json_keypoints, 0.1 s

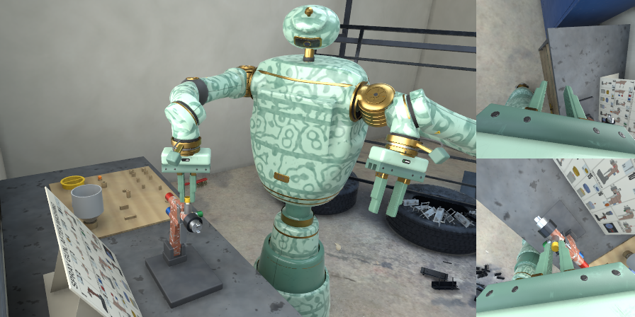R 575 -11 273, 0 1 -100, 65 -76 -1, 13. L 415 404 332, 34 0 -94, 72 -64 26, 34. Base. Camera 1148 577 708, -74 -56 -37, -62 78 4
{"right": {"points": [575.5, -12.3, 393.3, 564.6, 1.9, 273.5, 586.1, -23.5, 273.2]}, "left": {"points": [374.9, 404.0, 444.6, 434.8, 386.4, 338.6, 395.9, 420.9, 324.6]}, "base": [0.0, 0.0, 0.000]}

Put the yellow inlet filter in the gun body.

{"right": {"points": [576.1, -12.9, 385.6, 569.5, -3.8, 265.7, 582.5, -19.0, 265.5]}, "left": {"points": [375.2, 403.7, 444.5, 435.1, 386.2, 338.6, 396.2, 420.6, 324.5]}}
